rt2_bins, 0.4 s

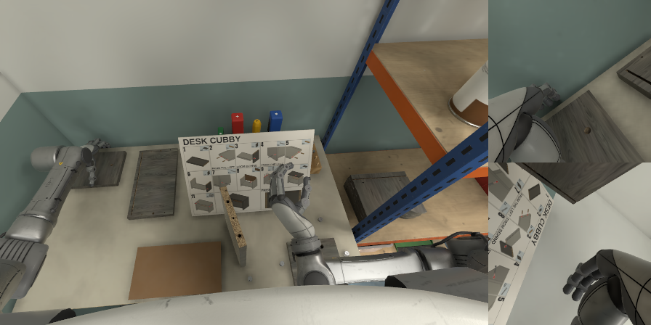R 401 -159 1098, 88 -46 8, 40 83 39, 45, tips 14 20 134, 25 82 136, 6 81 135, -11 82 131. L 667 517 826, -2 0 -100, -100 1 2, 104, tips 6 39 115, 25 -142 112, 7 -143 112, -11 -143 108. Base. Head -5 56. Camera 126 -5 1588, 56 -5 -83, -9 -100 0

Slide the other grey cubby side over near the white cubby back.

0 128 128 128 128 128 128 144 128 128 128 128 128 128 128 128 128 128 128 128 128 128 114 128 128 128 0 128 128 128 128 128 128 128 128 128 128 128 128 128 128 128 128 128
